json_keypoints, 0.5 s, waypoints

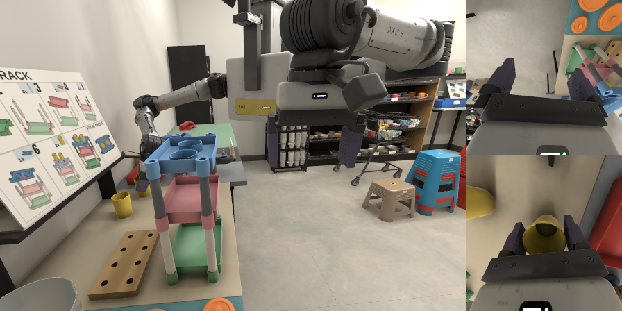R 499 -296 898, 36 -22 -91, -52 -86 0, 64. L 606 383 1172, 0 0 -100, 48 -88 0, 94. Base. Camera 908 463 1280, -77 -55 -33, -57 82 -4
{"right": {"points": [455.7, -270.4, 1007.2, 520.7, -260.5, 898.4, 477.2, -332.3, 898.3]}, "left": {"points": [605.6, 382.8, 1291.6, 632.8, 332.8, 1171.7, 578.7, 432.8, 1171.6]}, "base": [0.0, 0.0, 0.000]}

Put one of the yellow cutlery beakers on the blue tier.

{"right": {"points": [455.3, -270.5, 1007.1, 514.7, -270.0, 898.3, 482.6, -323.1, 898.2]}, "left": {"points": [606.0, 382.9, 1291.8, 632.9, 332.9, 1171.8, 578.8, 432.9, 1171.8]}}
